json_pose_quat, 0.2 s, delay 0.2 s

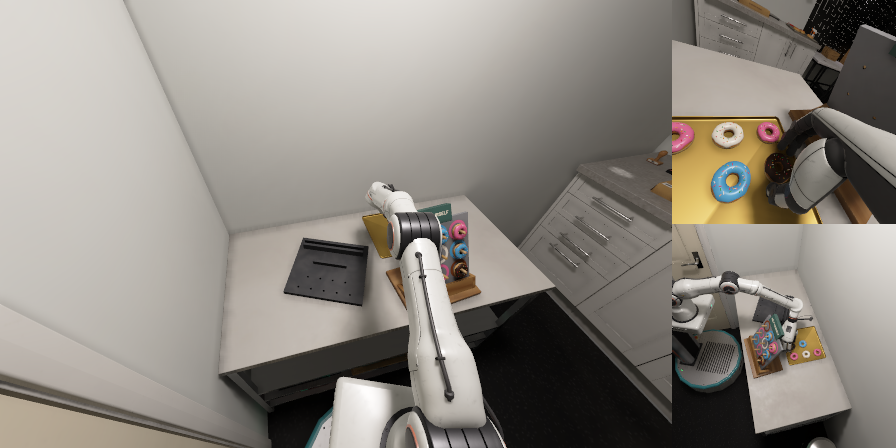R 780 -43 29, 13 -6 -99, -32 -95 2, 62, tips 21 25 176, 33 108 178, 8 108 178, -14 57 93, -30 56 85. Base. Head 8 45. Camera 24 168 848, 71 10 -70, 13 -99 0
{"arm": {"position": [0.780, -0.043, 0.029], "rotation": [0.020, 0.984, -0.162, 0.071], "gripper": 0.062, "thumb": [0.021, 0.025, 0.176], "index": [0.033, 0.108, 0.178], "middle": [0.008, 0.108, 0.178], "ring": [-0.014, 0.057, 0.093], "little": [-0.030, 0.056, 0.085]}, "base": [0.000, 0.000, 0.000], "head": [0.135, 0.777]}

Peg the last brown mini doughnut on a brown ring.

{"arm": {"position": [0.780, -0.044, 0.025], "rotation": [0.019, 0.984, -0.162, 0.071], "gripper": 0.057, "thumb": [0.021, 0.028, 0.176], "index": [0.033, 0.104, 0.178], "middle": [0.009, 0.104, 0.178]}}
